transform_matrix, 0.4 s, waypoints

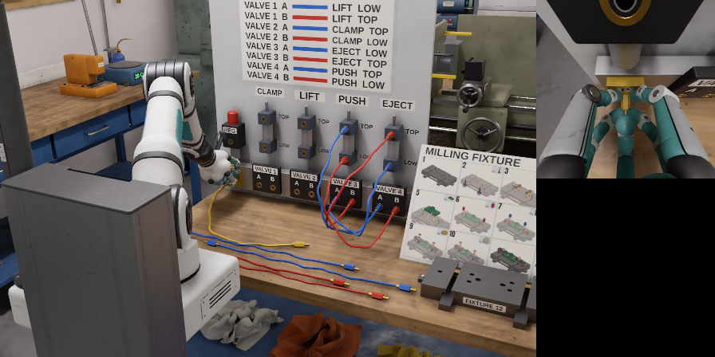R 793 317 71, 71 0 -70, -56 -59 -58, 23, tips 0 -23 146, 23 -7 146, 2 14 145, 12 -17 93, -14 3 145. Base. Camera -719 -664 799, 81 45 -38, 47 -88 -3
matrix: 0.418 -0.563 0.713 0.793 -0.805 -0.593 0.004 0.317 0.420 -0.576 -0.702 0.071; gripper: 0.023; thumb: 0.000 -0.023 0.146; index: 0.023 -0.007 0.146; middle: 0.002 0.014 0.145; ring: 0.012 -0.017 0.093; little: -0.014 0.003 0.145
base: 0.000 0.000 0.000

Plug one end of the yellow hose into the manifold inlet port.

matrix: 0.413 -0.559 0.720 0.799 -0.806 -0.591 0.003 0.318 0.424 -0.582 -0.694 0.069; gripper: 0.008; thumb: 0.000 -0.024 0.147; index: 0.025 -0.010 0.149; middle: -0.003 0.002 0.138; ring: 0.012 -0.017 0.094; little: -0.001 0.002 0.139
